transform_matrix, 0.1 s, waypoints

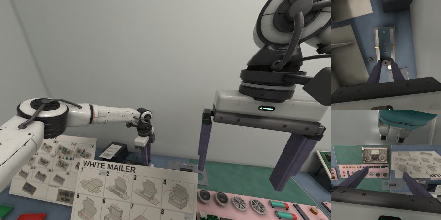R 367 -63 1179, 0 0 -100, 0 100 0, 128. L 570 259 916, 0 0 -100, 100 7 0, 32. Base. Camera 159 28 1389, 88 28 -38, 30 -95 0
right matrix: -1.000 0.002 0.001 0.367 0.002 1.000 0.003 -0.063 -0.001 0.003 -1.000 1.179; gripper: 0.128
left matrix: -0.068 0.998 0.003 0.570 0.998 0.068 0.000 0.259 -0.001 0.003 -1.000 0.916; gripper: 0.032
base: 0.000 0.000 0.000

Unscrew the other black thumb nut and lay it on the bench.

right matrix: -1.000 0.002 0.001 0.368 0.002 1.000 0.003 -0.063 -0.001 0.003 -1.000 1.179
left matrix: 0.563 0.827 0.002 0.571 0.827 -0.563 -0.002 0.259 -0.001 0.003 -1.000 0.916
